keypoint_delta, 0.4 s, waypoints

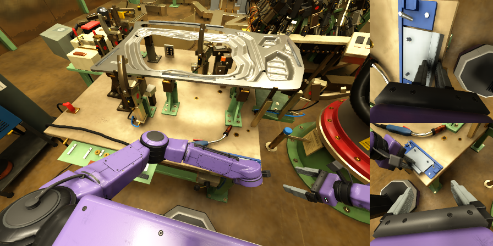R 424 571 157, -42 76 49, 75 0 66, 94. L 243 685 219, 12 94 31, -22 33 -92, 23. Base. Head 14 53. Camera 706, 0 80 60, 100 0 0

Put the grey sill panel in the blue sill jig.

R500500500 L500500500497505486504495514 B500500500
